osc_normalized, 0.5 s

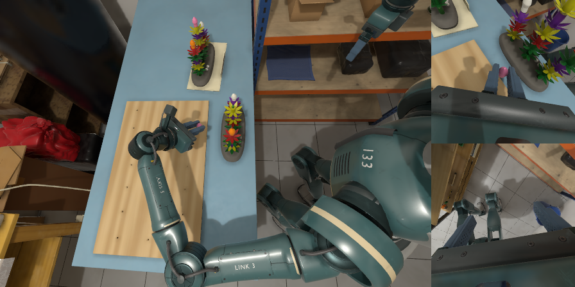R 307 -282 200, 0 0 -100, 0 -100 0, 110. L 504 232 102, 2 -77 -64, -100 -3 0, 16. Base. Camera 234 335 681, 30 -17 -94, -68 -73 -9

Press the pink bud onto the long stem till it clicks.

[0.000, 0.000, 0.000, 0.000, 0.000, 0.000, -1.00, -0.317, -0.233, 0.572, 0.000, 0.006, 0.027, 0.99, 0.000, 0.000, 0.000]
